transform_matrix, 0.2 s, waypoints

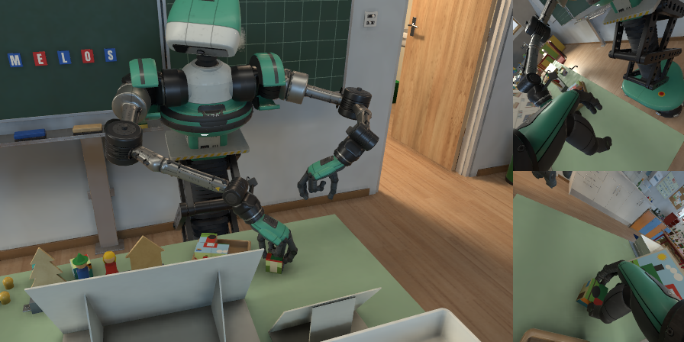R 559 76 42, -1 0 -100, 49 87 0, 41, tips 15 20 124, 23 76 125, 6 76 125, -10 40 61, -21 40 55. L 444 245 143, -1 0 -100, 36 93 0, 55, tips 15 -12 124, 24 -82 125, 6 -82 125, -10 -40 66, -22 -39 60. Camera 1440 -246 772, -85 26 -45, 28 96 1
right matrix: -0.870 0.492 -0.015 0.559 0.492 0.870 0.004 0.076 0.015 -0.004 -1.000 0.042; gripper: 0.041; thumb: 0.015 0.020 0.124; index: 0.023 0.076 0.125; middle: 0.006 0.076 0.125; ring: -0.010 0.040 0.061; little: -0.021 0.040 0.055
left matrix: -0.932 0.363 -0.005 0.444 0.363 0.932 0.001 0.245 0.005 -0.001 -1.000 0.143; gripper: 0.055; thumb: 0.015 -0.012 0.124; index: 0.024 -0.082 0.125; middle: 0.006 -0.082 0.125; ring: -0.010 -0.040 0.066; little: -0.022 -0.039 0.060

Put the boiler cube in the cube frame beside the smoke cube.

right matrix: -0.866 0.501 -0.007 0.555 0.501 0.866 0.011 0.074 0.011 0.006 -1.000 0.057; gripper: 0.026; thumb: 0.016 0.029 0.123; index: 0.023 0.071 0.124; middle: 0.006 0.071 0.124; ring: -0.010 0.040 0.060; little: -0.020 0.040 0.053
left ring: -0.010 -0.041 0.065; little: -0.021 -0.039 0.059
